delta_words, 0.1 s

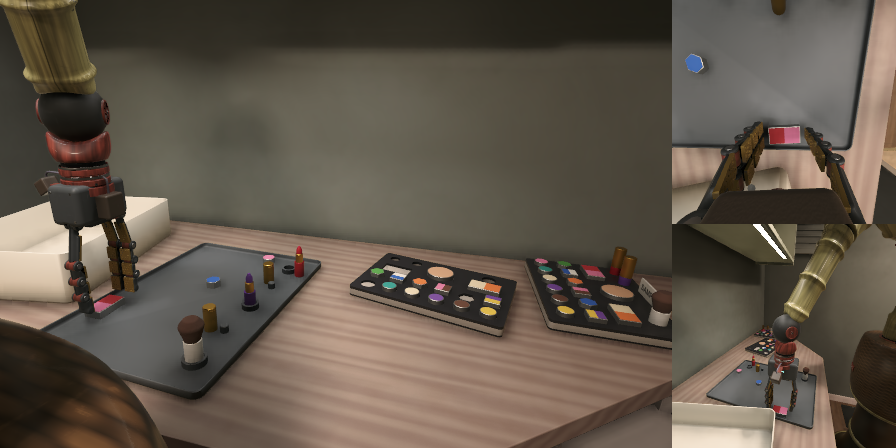R -365 309 578, 0 100 0, -25 0 -97, 66. Base. Camera 350, 1 31 95, 100 -2 0

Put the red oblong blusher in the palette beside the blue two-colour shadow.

R down 9 close 20 B500500500
